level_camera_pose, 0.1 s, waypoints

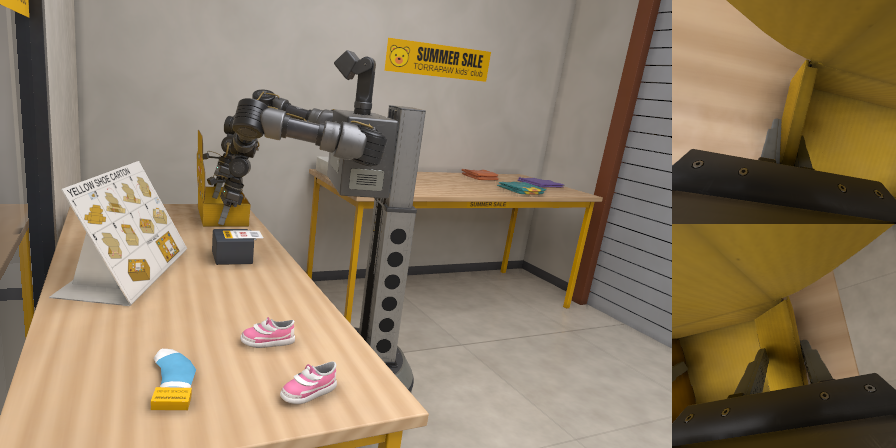R -445 487 2031, -26 94 -20, -32 11 94, 45. L -368 528 1808, -27 96 -9, -32 0 95, 9. Base. Camera 550, 3 27 96, 100 -9 0
R389622758474594480468511594045 L408632702473596491468500595009 B500500500

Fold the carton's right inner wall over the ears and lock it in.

R388627758471595490468500595033 L407635701471595491468499595008
